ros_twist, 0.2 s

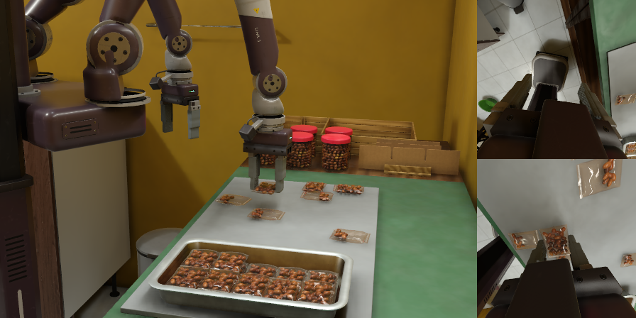R 305 -376 861, 0 1 -100, 42 -91 -1, 46. L 349 -31 919, 0 0 -100, 0 -100 0, 94. Base. Camera -606 -1205 1248, 68 68 -26, 71 -70 1

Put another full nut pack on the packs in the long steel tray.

right_twist: {linear: {x: -0.126, y: -0.114, z: 0.111}, angular: {x: -0.01, y: -0.01, z: 0.04}}
right_gripper: {position: 0.038}
left_twist: {linear: {x: 0.000, y: 0.000, z: 0.000}, angular: {x: 0.00, y: 0.00, z: 0.00}}
left_gripper: {position: 0.094}
cmd_vel: {linear: {x: 0.000, y: 0.000}, angular: {z: 0.00}}
